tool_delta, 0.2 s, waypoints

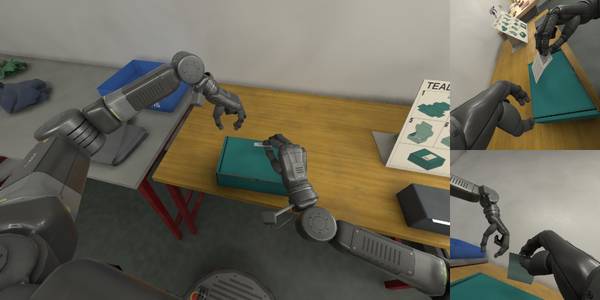R 113 396 344, -34 41 84, 9 -88 46, 0, tips 15 46 123, 23 56 125, 6 57 125, -10 43 55, -22 42 50. L 4 414 457, -2 100 2, -99 -2 -13, 34, tips 15 -22 124, 24 -71 126, 7 -71 125, -10 -40 66, -21 -39 60. Base. Head 19 46. Camera 575, -1 76 65, 100 2 0

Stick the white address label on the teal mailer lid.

R495473514500500500500t500507497i499494498m500495498r500500500l500500500 L500501500500500500501t500500500i500500500m500500500r500500500l500500500 B500500500
